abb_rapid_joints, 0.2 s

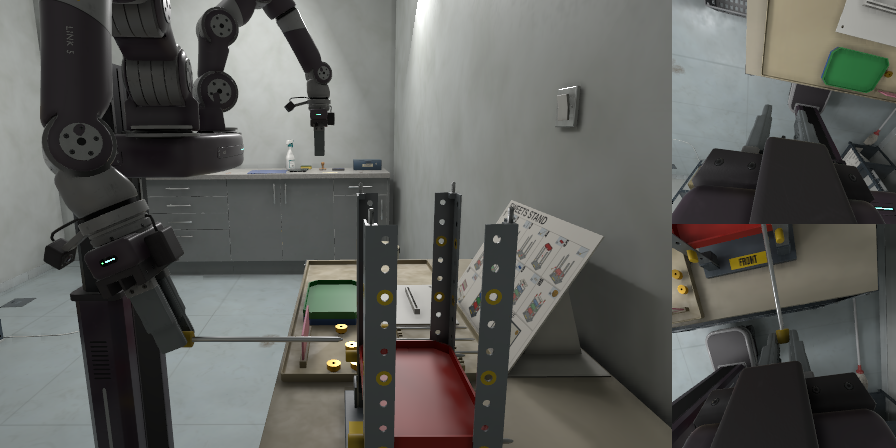R joints 82 56 4 106 -115 -24 36, 200 -572 223, 37 0 -93, 0 -100 0, 16. L joints 28 6 27 115 0 32 -27, 330 330 387, 0 0 -100, 1 -100 0, 34. Torso joints 926. Base. Camera 386 -1042 444, -1 98 -20, 100 0 -1
T_ROB_R: MoveAbsJ [81.5,56.3,4.3,105.5,-114.8,-23.7,35.8], vmax, fine, tool0;
T_ROB_R: g_MoveTo 16.4;
T_ROB_L: MoveAbsJ [27.7,5.8,27.3,114.8,-0.2,32.3,-27.2], vmax, fine, tool0;
T_ROB_L: g_MoveTo 34.3;
Set_torso [926.3];
Set_base [0.0,0.0,0.0];

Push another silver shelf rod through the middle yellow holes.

T_ROB_R: MoveAbsJ [80.9,59.5,3.6,102.2,-116.0,-23.9,37.6], vmax, fine, tool0;
T_ROB_R: g_MoveTo 0.2;
T_ROB_L: MoveAbsJ [27.7,5.8,27.2,114.8,-0.2,32.3,-27.1], vmax, fine, tool0;
